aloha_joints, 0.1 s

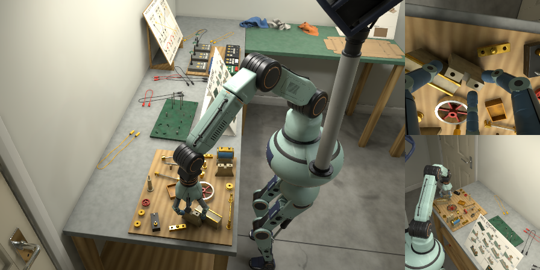R joints -46 45 82 -4 49 71, 405 423 932, 0 0 -100, 92 -39 0, 56, tips 0 -58 146, 21 12 147, -21 12 147. Torso joints 314. Base. Camera 298 1094 1853, 8 -76 -65, -99 -12 3
[-0.797, 0.791, 1.435, -0.075, 0.858, 1.245, 0.39, 0.000, -0.058, 0.146, 0.021, 0.012, 0.147, -0.021, 0.012, 0.147, 0.314, 0.000, 0.000, 0.000]

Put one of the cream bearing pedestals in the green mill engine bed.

[-0.797, 0.799, 1.438, -0.075, 0.844, 1.245, 0.39, 0.000, -0.058, 0.146, 0.022, 0.012, 0.147, -0.022, 0.012, 0.147, 0.314, 0.000, 0.000, 0.000]
